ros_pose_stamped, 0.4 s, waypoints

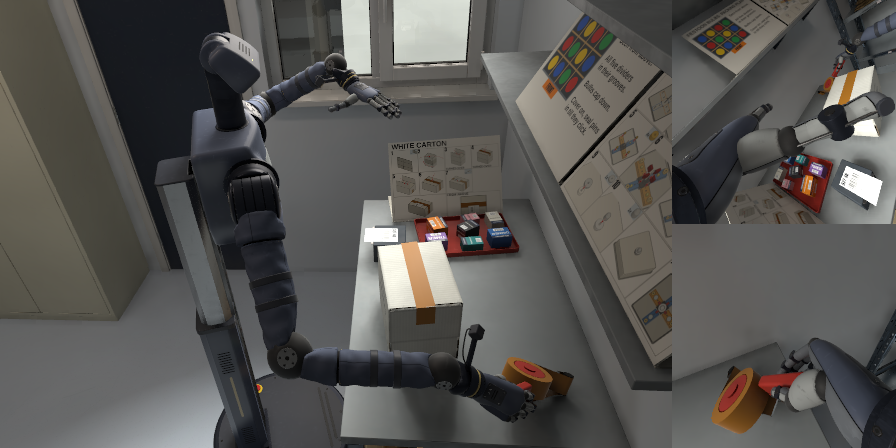R 558 -558 143, 60 39 -70, 54 -84 0, 16, tips 16 32 125, 19 62 126, 4 62 126, -13 57 122, -26 55 108. L 469 264 454, 15 -23 -96, -54 80 -28, 96, tips 122 -4 33, 27 -144 97, 4 -154 102, -17 -145 98, -39 -124 84. Base. Camera 86 -1143 1095, 14 81 -57, 97 -22 -8
right_pose: {position: {x: 0.5583, y: -0.5579, z: 0.1431}, orientation: {x: -0.884, y: -0.262, z: -0.370, w: 0.109}}
right_gripper: {position: 0.0155}
right_thumb: {thumb_x: 0.0160, thumb_y: 0.0315, thumb_z: 0.1251}
right_index: {index_x: 0.0193, index_y: 0.0619, index_z: 0.1257}
right_middle: {middle_x: 0.0044, middle_y: 0.0622, middle_z: 0.1257}
right_ring: {ring_x: -0.0130, ring_y: 0.0572, ring_z: 0.1221}
right_little: {little_x: -0.0264, little_y: 0.0546, little_z: 0.1083}
left_pose: {position: {x: 0.4688, y: 0.2643, z: 0.4537}, orientation: {x: -0.290, y: 0.947, z: -0.133, w: 0.041}}
left_gripper: {position: 0.0960}
left_thumb: {thumb_x: 0.1224, thumb_y: -0.0035, thumb_z: 0.0329}
left_index: {index_x: 0.0269, index_y: -0.1438, index_z: 0.0966}
left_middle: {middle_x: 0.0042, middle_y: -0.1535, middle_z: 0.1021}
left_ring: {ring_x: -0.0175, ring_y: -0.1450, ring_z: 0.0978}
left_little: {little_x: -0.0387, little_y: -0.1244, little_z: 0.0838}
base: {forward: 0.0000, left: 0.0000, turn_left: 0.000}

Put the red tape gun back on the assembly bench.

right_pose: {position: {x: 0.5519, y: -0.5605, z: 0.0853}, orientation: {x: -0.885, y: -0.261, z: -0.369, w: 0.110}}
right_gripper: {position: 0.0004}
right_thumb: {thumb_x: 0.0227, thumb_y: 0.0793, thumb_z: 0.0982}
right_index: {index_x: 0.0201, index_y: 0.0359, index_z: 0.1139}
right_middle: {middle_x: 0.0052, middle_y: 0.0452, middle_z: 0.1177}
right_ring: {ring_x: -0.0119, ring_y: 0.0499, ring_z: 0.1199}
right_little: {little_x: -0.0276, little_y: 0.0567, little_z: 0.1091}
left_pose: {position: {x: 0.4688, y: 0.2644, z: 0.4535}, orientation: {x: -0.290, y: 0.947, z: -0.133, w: 0.041}}
left_thumb: {thumb_x: 0.1225, thumb_y: -0.0032, thumb_z: 0.0337}
left_middle: {middle_x: 0.0042, middle_y: -0.1533, middle_z: 0.1016}
left_ring: {ring_x: -0.0180, ring_y: -0.1471, ring_z: 0.0942}
left_little: {little_x: -0.0393, little_y: -0.1248, little_z: 0.0826}
